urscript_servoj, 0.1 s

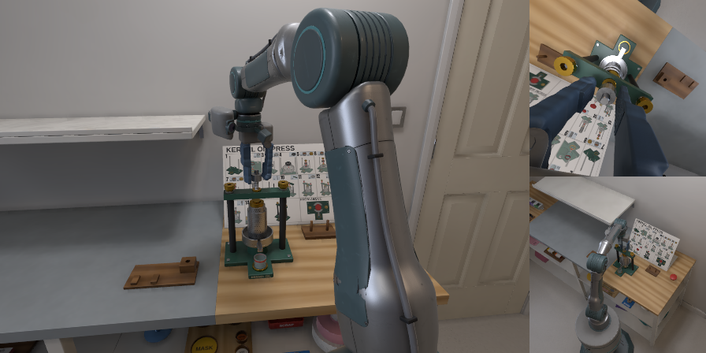R joints -16 14 86 0 79 4, 530 146 249, 1 0 -100, -22 98 0, 35. Torso joints 71. Base. Camera -180 167 515, 93 -8 -35, -9 -100 -1
servoj([-0.2863, 0.2530, 1.5059, -0.0037, 1.3710, 0.0631])
rq_move(155)
set_torso([0.071])
set_base([0.000, 0.000, 0.0000])

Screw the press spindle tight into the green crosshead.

servoj([-0.2834, 0.2372, 1.5283, -0.0056, 1.3716, -0.4716])
